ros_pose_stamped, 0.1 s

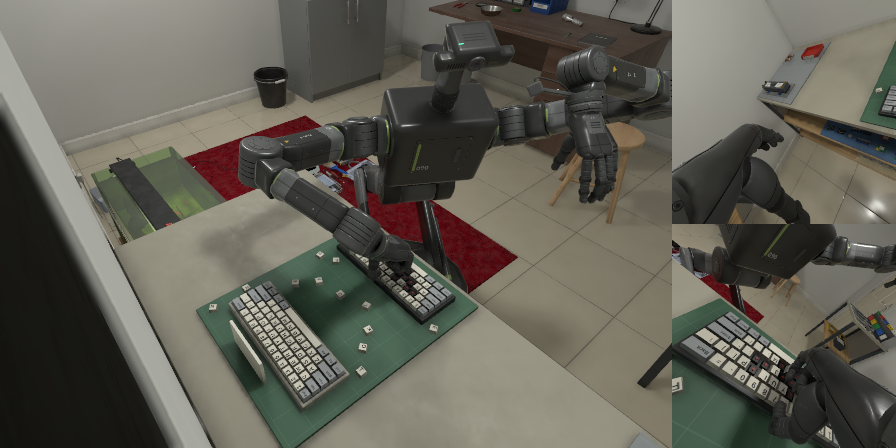R 471 -212 39, 0 0 -100, -50 86 0, 18, tips 18 24 108, 17 71 108, 7 43 74, -10 40 66, -21 39 59. L 458 171 244, 0 0 -100, -100 0 0, 96, tips 15 12 123, 21 -106 124, 4 -106 125, -13 -107 122, -28 -104 102. Base. Camera 1112 -401 754, -75 9 -65, 13 99 -2
right_pose: {position: {x: 0.4713, y: -0.2117, z: 0.0391}, orientation: {x: -0.260, y: 0.966, z: 0.000, w: 0.002}}
right_gripper: {position: 0.0179}
right_thumb: {thumb_x: 0.0175, thumb_y: 0.0241, thumb_z: 0.1077}
right_index: {index_x: 0.0167, index_y: 0.0710, index_z: 0.1079}
right_middle: {middle_x: 0.0067, middle_y: 0.0432, middle_z: 0.0738}
right_ring: {ring_x: -0.0097, ring_y: 0.0401, ring_z: 0.0662}
right_little: {little_x: -0.0211, little_y: 0.0392, little_z: 0.0594}
left_pose: {position: {x: 0.4580, y: 0.1714, z: 0.2435}, orientation: {x: -0.708, y: 0.706, z: -0.001, w: 0.001}}
left_gripper: {position: 0.0960}
left_thumb: {thumb_x: 0.0151, thumb_y: 0.0120, thumb_z: 0.1231}
left_index: {index_x: 0.0211, index_y: -0.1057, index_z: 0.1242}
left_middle: {middle_x: 0.0040, middle_y: -0.1062, middle_z: 0.1253}
left_ring: {ring_x: -0.0125, ring_y: -0.1069, ring_z: 0.1215}
left_little: {little_x: -0.0281, little_y: -0.1044, little_z: 0.1022}
base: {forward: 0.0000, left: 0.0000, turn_left: 0.000}

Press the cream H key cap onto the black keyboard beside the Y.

right_pose: {position: {x: 0.4680, y: -0.2665, z: 0.0410}, orientation: {x: -0.243, y: 0.970, z: 0.007, w: 0.021}}
right_gripper: {position: 0.0113}
right_thumb: {thumb_x: 0.0176, thumb_y: 0.0274, thumb_z: 0.1066}
right_index: {index_x: 0.0178, index_y: 0.0652, index_z: 0.1079}
right_ring: {ring_x: -0.0098, ring_y: 0.0402, ring_z: 0.0660}
right_little: {little_x: -0.0209, little_y: 0.0391, little_z: 0.0594}
left_pose: {position: {x: 0.4576, y: 0.1714, z: 0.2437}, orientation: {x: -0.708, y: 0.706, z: -0.001, w: 0.002}}
base: {forward: 0.0000, left: -0.0001, turn_left: 0.000}
